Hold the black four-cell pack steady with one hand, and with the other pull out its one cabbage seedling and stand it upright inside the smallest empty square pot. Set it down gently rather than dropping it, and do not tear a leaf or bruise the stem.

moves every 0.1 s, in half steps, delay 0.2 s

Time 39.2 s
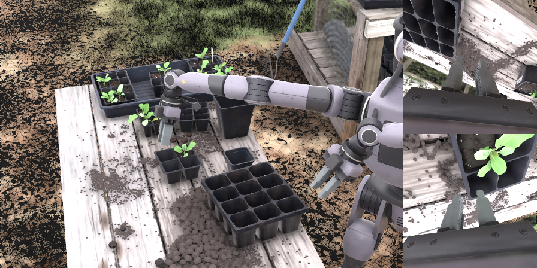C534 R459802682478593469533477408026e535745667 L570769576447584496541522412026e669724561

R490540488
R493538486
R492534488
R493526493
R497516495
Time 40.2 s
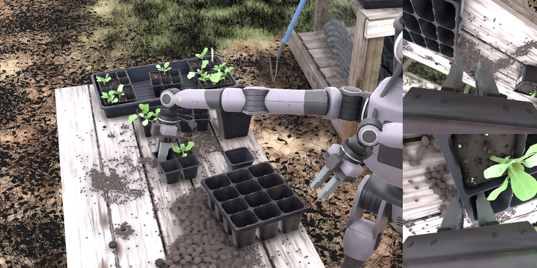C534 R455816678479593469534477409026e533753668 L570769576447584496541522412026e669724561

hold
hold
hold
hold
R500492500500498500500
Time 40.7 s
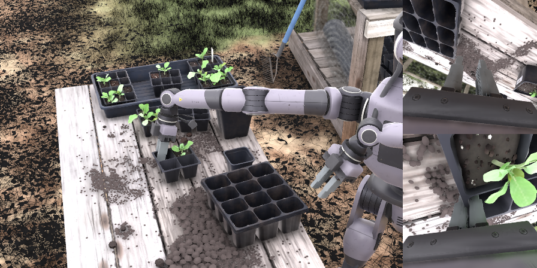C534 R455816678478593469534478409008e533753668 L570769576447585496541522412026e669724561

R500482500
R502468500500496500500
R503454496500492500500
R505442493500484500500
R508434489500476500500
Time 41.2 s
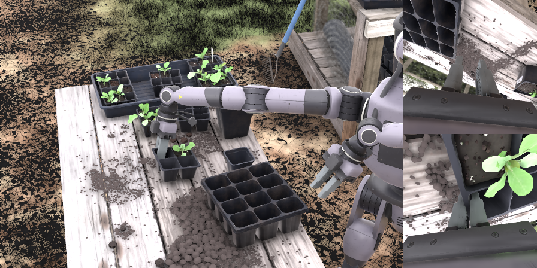C534 R456811678479593469536478410010e534750669 L570769576447585496541522412026e669724561

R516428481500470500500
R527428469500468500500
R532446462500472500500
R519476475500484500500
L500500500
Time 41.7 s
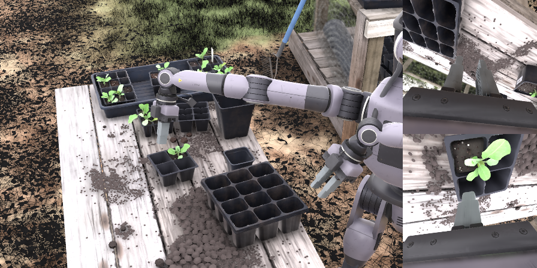C534 R460792672487593465557478421000e536741667 L570769576447585496541522412026e669724561

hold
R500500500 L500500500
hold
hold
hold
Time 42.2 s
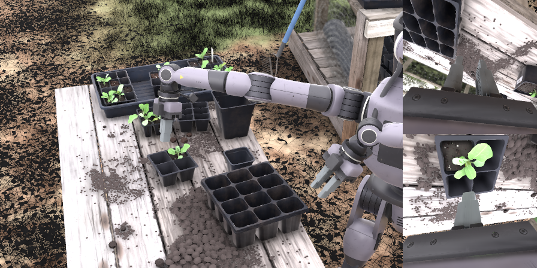C534 R462791670489593464561478424000e536740667 L570769576447584496541522412026e669724561

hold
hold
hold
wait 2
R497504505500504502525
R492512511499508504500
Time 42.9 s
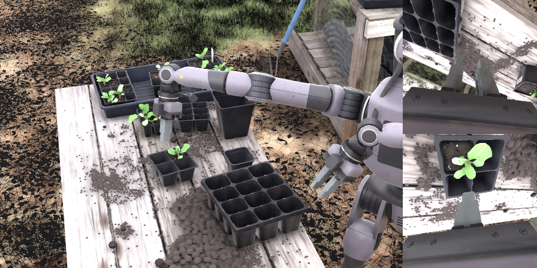C534 R462791670489593464561478424000e536740667 L570769576447584496541522412026e669724561

R482520517496516507500
R476528526494522511500
R474532529494524511500
R474532525494524511500
R480528518496518509500
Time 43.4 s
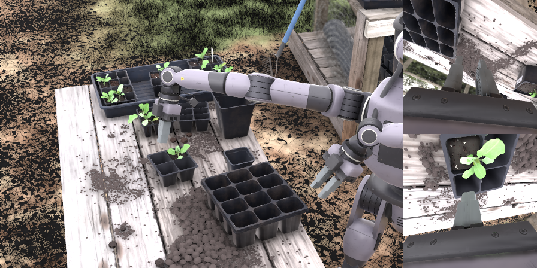C534 R458796675478590463551479417025e536742667 L570769576447584496541522412026e669724561

R486522507499510506500
R490518500500504502500
R493518495
R491520492
R492524490
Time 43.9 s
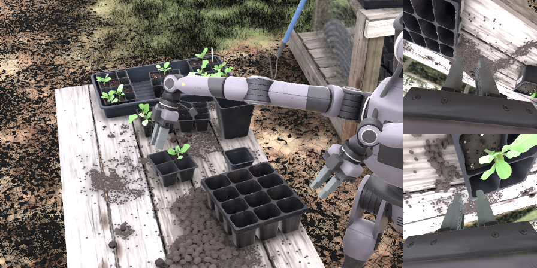C534 R453802678469588464543479412025e535745667 L570769576447584496541522412026e669724561

R490530488
R488534487500502500500
R488534487
R488532487
R492522490
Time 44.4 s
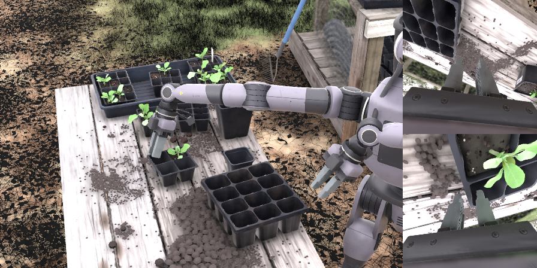C534 R450810675469588464542479412025e534751668 L570769576447584496541522412026e669724561

R495514493
hold
hold
R500500502500500500475
hold
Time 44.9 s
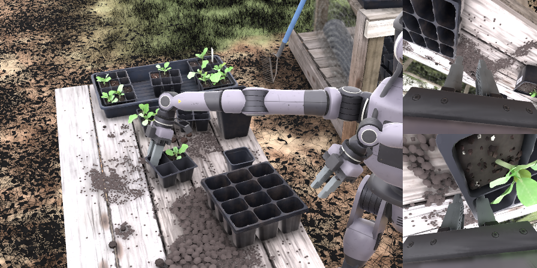C534 R449815673469588464542479412025e533755669 L570769576447584496541522412026e669724561

R500500500
hold
hold
hold
hold
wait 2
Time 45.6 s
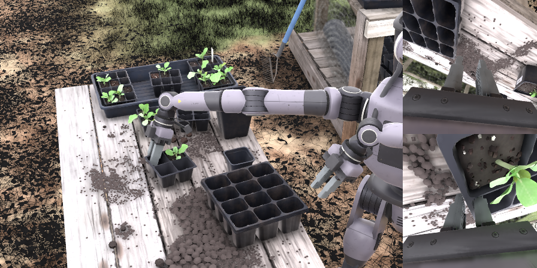C534 R449815673469588464542479412008e533755669 L570769576447584496541522412026e669724561

hold
R500494500
R500484500500498500500
R502468498500494500500
R503454496500492500500
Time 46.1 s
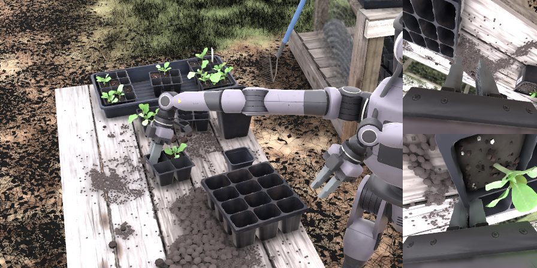C534 R449814673469588464543479412008e533754669 L570769576447585496541522412026e669724561

R505440495500486500500
R510432490500478500500
R518428481500472500500
R529430469500470500500
R543440449500468500500
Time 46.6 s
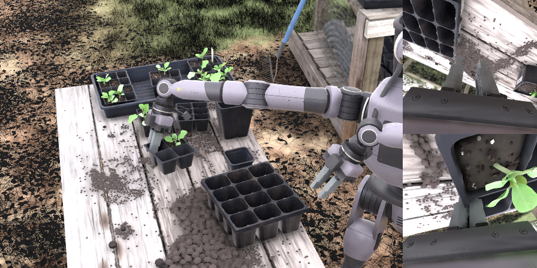C534 R450799671474588460555479419008e534747672 L570769576447585496541522412026e669724561

R556450436500468500500
R564462427500468498500
R571474422500468498500
R573488419500468498500
R576496415500468498500
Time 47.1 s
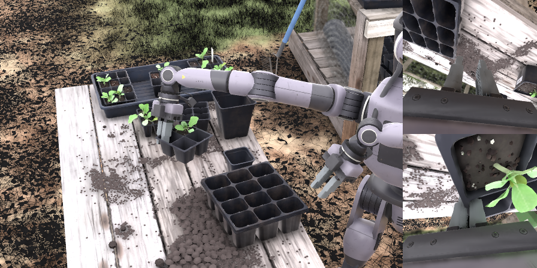C534 R464785655487588454576480438008e541733655 L570769576447585496541522412026e669724561

R576500415500468498500
R576502417500470498500
R576502417500470498500
R576502417500470498500
R576502417500470500500e553484449
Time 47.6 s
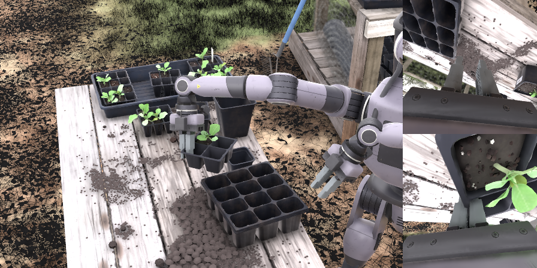C534 R484784633500588452591479463008e554726635 L570769576447585496542522412026e669724561

R576502417500468500500e554486456
R576500417500468498500
R575500419500470498500
R575500419500470498500
R573500419500470500500
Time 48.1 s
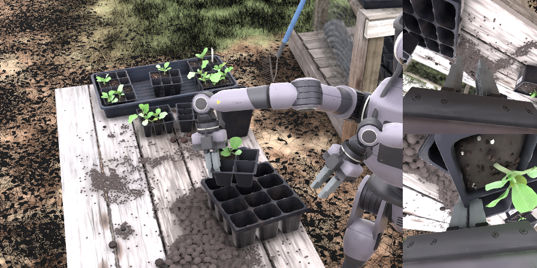C534 R505784610514588454597479491008e569723622 L570769576447585496542522412026e669724561

R573502419500470500500
R575500419500470498500
R575500419500470498500
R573500421500470500500
R570500424500472500500
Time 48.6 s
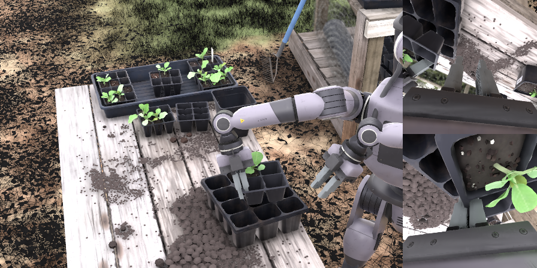C534 R525784587527588461596479519008e583725613 L570769576447585496542522412026e669724561

R562500433500474500500e529506487
R545500450498482500500
R529498469498488500500
R513500486
hold
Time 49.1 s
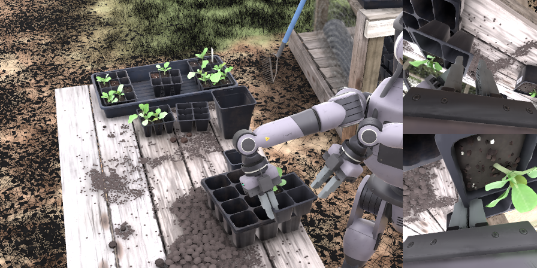C534 R541784570535588467589479540008e590727610 L570769576447585496541522412026e669724561

R500500500
hold
hold
Le496516489
Le492536480
L500500500e490544480
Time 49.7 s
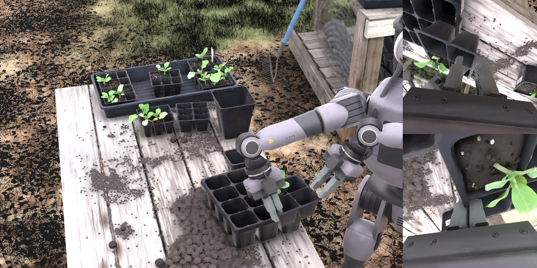C534 R542784568535588468589479541008e591727610 L570769576447584496541522412026e668725560

Le489546482
L500498500e489546485
L499498496500500498500e487532495
L496496491501500494500e484514507
L491496486500502488500
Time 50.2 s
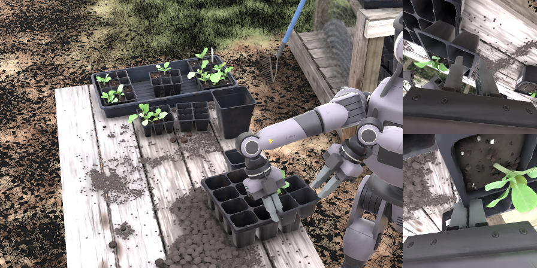C534 R542785568535588468589479541008e591727610 L570769576447585496542522412026e666737556

L489502484501502484500
L486512487500502488500
L484526491502502492500
L483536495
L480538498
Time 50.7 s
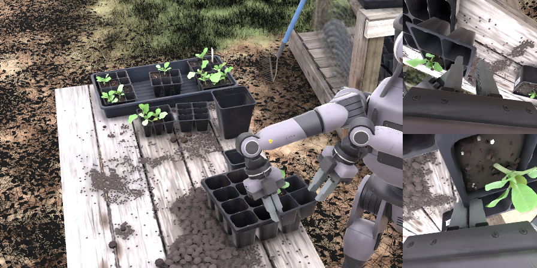C534 R542785568535588468589479541008e591727610 L567771572456590498542519411026e659739562

L482536500
L484534499
L488528500
L490518498
L494508499
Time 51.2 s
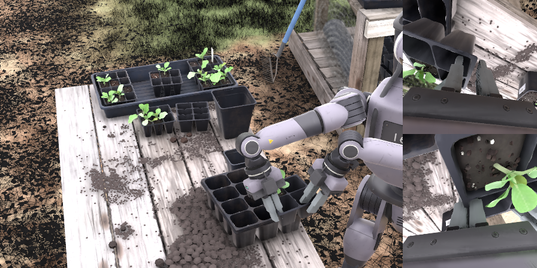C534 R542784568535588468589479541008e591727610 L562781571457590499543519411026e656744564

hold
hold
L500500500500500500474
hold
hold
hold
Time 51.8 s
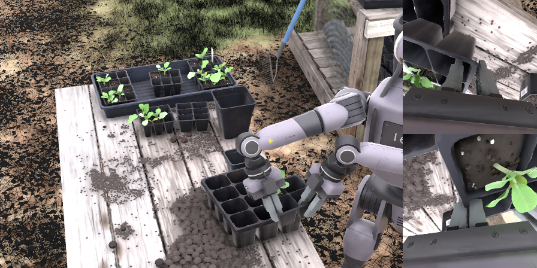C534 R542785568535588468589480541008e591727610 L561782571457590499542519411026e655745565

hold
hold
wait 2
R500500500500500498518
hold
hold
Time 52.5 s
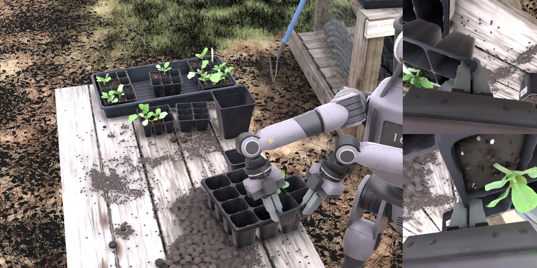C534 R542784568535588468589479541008e590727610 L561782571458591498543518411008e655744565

hold
hold
hold
R500498500
R498490502
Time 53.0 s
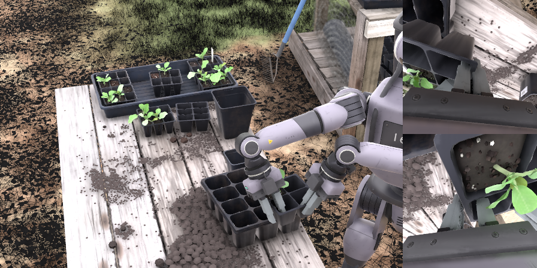C534 R542785569536588468589479541026e590727610 L561782571457590498543518411008e655745565

R493480507
R485468511500500502500
R481460515498498502500
R476454516497494504500
R474456515494490509500
